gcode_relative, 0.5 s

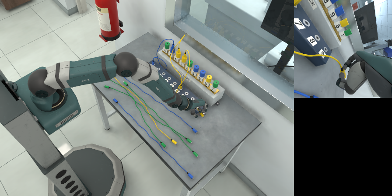R 635 -421 893, 9 -44 -89, 96 -19 19, 3, tips 18 34 106, 18 59 108, 6 45 63. Base. Camera -70 -766 2125, 38 42 -82, 73 -68 -1

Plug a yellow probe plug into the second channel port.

G91 G1 X17.3 Y87.4 Z39.4 A14.7 B-10.8 C-9.0 S0.0
M100 (thumb) -0.1 -1.9 1.0
M100 (index) -0.3 1.0 0.9
